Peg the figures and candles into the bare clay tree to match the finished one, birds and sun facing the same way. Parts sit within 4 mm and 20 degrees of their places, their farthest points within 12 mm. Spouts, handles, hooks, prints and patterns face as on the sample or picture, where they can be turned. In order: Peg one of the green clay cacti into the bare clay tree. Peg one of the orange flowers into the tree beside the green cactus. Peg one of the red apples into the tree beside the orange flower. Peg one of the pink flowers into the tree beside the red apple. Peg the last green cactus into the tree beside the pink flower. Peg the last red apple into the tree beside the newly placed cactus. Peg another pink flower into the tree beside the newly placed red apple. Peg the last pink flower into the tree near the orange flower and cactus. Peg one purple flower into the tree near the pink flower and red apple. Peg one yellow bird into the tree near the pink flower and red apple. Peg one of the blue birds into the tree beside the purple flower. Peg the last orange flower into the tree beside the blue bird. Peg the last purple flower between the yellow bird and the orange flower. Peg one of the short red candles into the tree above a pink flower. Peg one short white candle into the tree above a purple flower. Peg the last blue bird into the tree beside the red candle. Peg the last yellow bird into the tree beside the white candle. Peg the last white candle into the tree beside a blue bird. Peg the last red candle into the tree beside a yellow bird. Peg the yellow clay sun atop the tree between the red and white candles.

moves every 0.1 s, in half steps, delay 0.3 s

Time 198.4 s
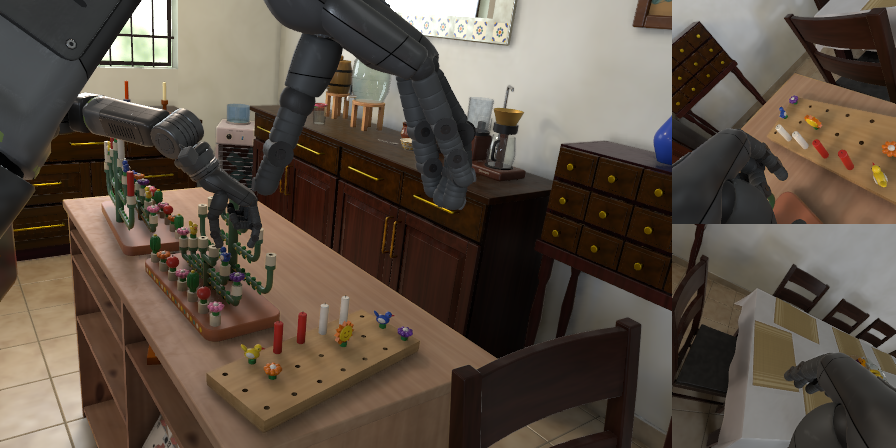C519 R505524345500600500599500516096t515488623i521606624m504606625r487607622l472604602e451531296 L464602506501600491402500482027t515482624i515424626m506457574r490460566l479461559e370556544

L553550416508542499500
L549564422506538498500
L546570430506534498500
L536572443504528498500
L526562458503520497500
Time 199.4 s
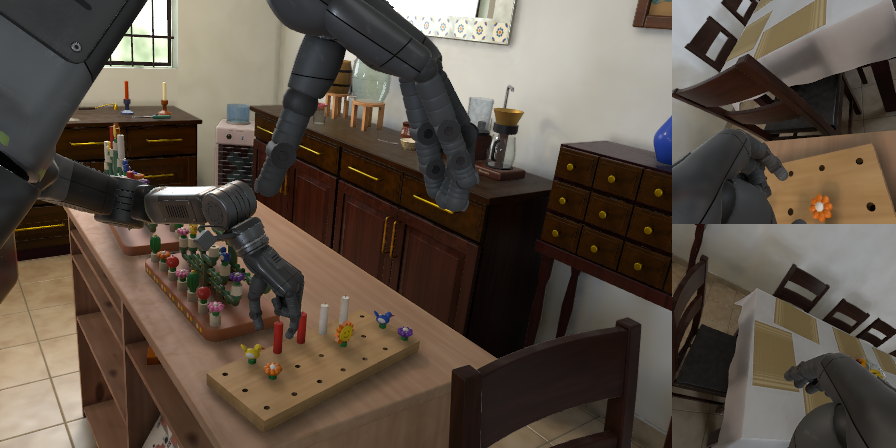C519 R505524345500600500599500516096t515488623i521606624m504606625r487607622l472604602e451531296 L486627472500600500408500539027t515482624i515424626m506457574r490460566l479461559e404595529

hold
hold
hold
L497498503
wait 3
L497510499
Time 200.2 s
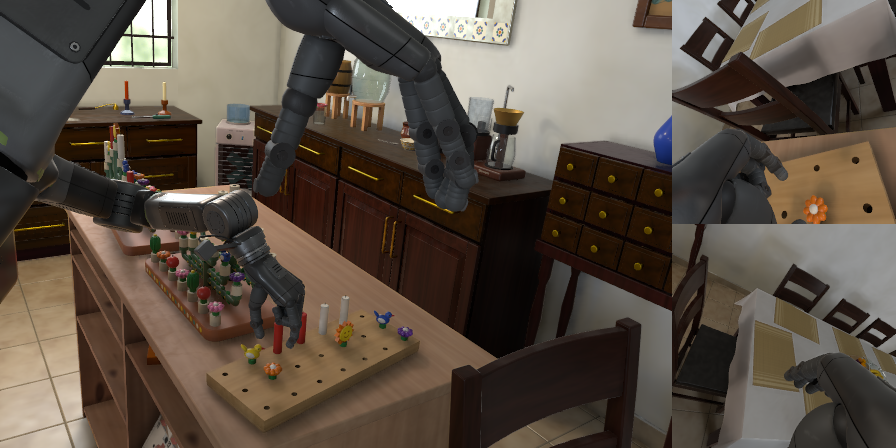C519 R505524345500600500599500516096t515488623i521606624m504606625r487607622l472604602e451531296 L486630471500600500408500540027t515482624i515424626m506457574r490460566l479461559e403596529

L497524499
L497544499500502500500
L498554501
L498554501
L497544499
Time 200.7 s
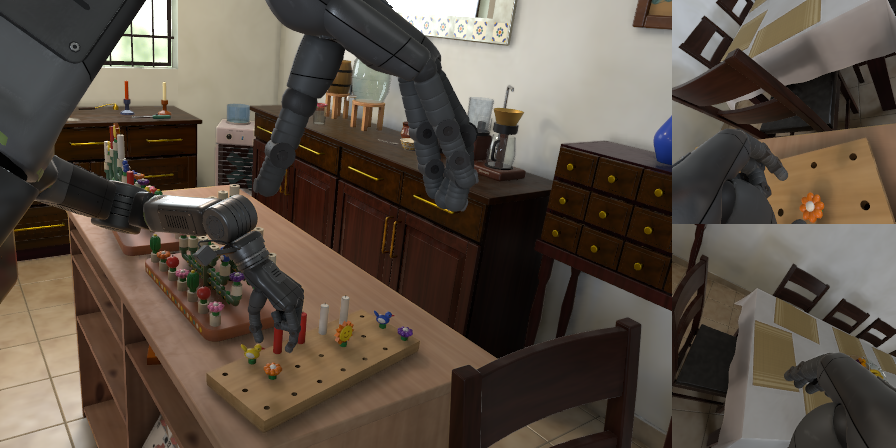C519 R505524345500600500599500516096t515488623i521606624m504606625r487607622l472604602e451531296 L486633472500600500408500540027t515482624i515424626m506457574r490460566l479461559e403597529

L497530499
L498520501t500498500i500503500
L500510500t500495500i500505500
Li500505500
L500500500t500496500i500505500
